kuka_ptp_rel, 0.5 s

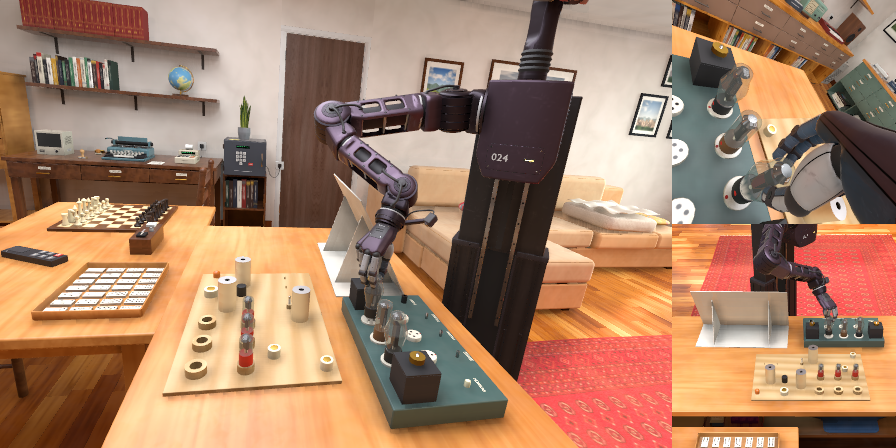R joints 78 60 -121 130 14 -70 107, 408 -210 940, 1 1 -100, 99 -17 0, 26, tips 12 19 104, 20 57 105, 5 59 105, -8 35 47, -18 36 43. Torso joints 790. Base. Camera 1074 27 1259, -85 -44 -28, -48 88 8

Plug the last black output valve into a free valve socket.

PTP_REL {A1 -1.80, A2 -0.87, A3 0.08, A4 -1.88, A5 -1.43, A6 0.88, A7 0.80}
GRIP(10.5)
SET_thumb({thumb_x 3.3, thumb_y 13.0, thumb_z -8.0})
SET_index({index_x -0.7, index_y -6.9, index_z -2.3})
SET_middle({middle_x 0.0, middle_y -6.3, middle_z -3.1})
SET_ring({ring_x -1.0, ring_y 0.9, ring_z 0.1})
